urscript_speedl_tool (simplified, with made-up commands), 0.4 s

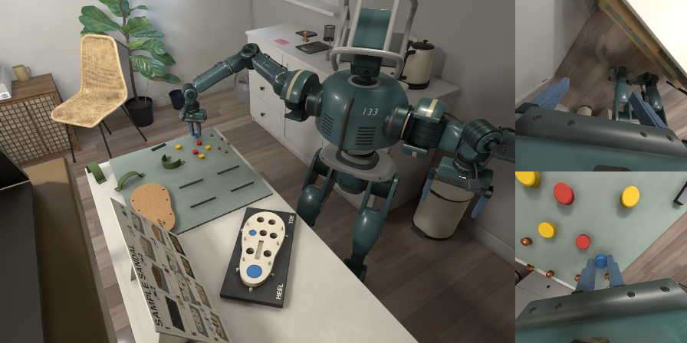R -302 834 1306, 0 100 0, -99 0 16, 21. L 489 624 619, 0 100 0, -83 0 55, 110. Base. Camera 876, -1 63 77, 100 2 0

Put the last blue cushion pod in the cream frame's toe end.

right: speedl(in_tool([0.130, -0.080, -0.074, 0.00, 0.00, 0.00]), a=5)
right: rq_move(213)
left: speedl(in_tool([0.000, 0.000, 0.000, 0.00, 0.00, 0.00]), a=5)
left: rq_move(0)
set_base([0.000, 0.000, 0.000])
